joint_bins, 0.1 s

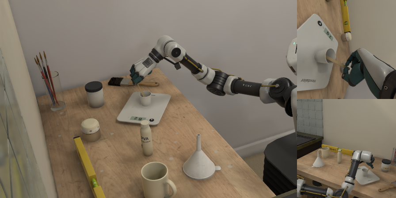R joints 63 66 90 66 -83 -46, 576 -590 110, 41 -43 -80, 81 58 11, 0, tips 18 34 107, 19 55 109, 6 44 68, -10 42 60, -22 41 54. Torso joints 134. Camera 1012 818 920, -28 -81 -52, -92 37 -8

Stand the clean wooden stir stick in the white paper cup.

128 128 128 128 128 128 0 128 127 129 128 130 129 128 128 128 128 128 128 128 128 128 128
